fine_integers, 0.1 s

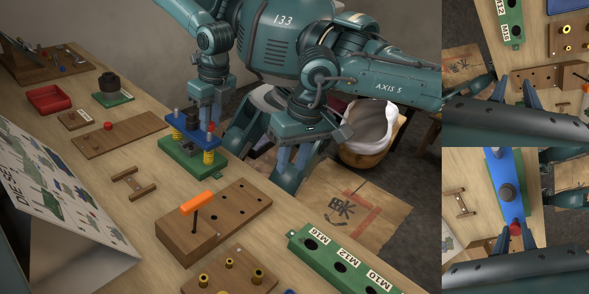R 357 74 146, 0 0 -100, -100 -1 0, 24. L 343 305 165, -1 0 -100, 92 -39 -1, 32. Base. Camera 796 547 573, -57 -55 -61, -74 67 7
35741,7376,14636,-22308,22121,-45,2369,34315,30531,16508,-26174,-17326,112,3243,0,0,0

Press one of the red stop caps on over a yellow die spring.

35632,7445,14427,-22311,22106,-20,0,34305,30525,16496,-26187,-17324,104,3244,-9,-7,0
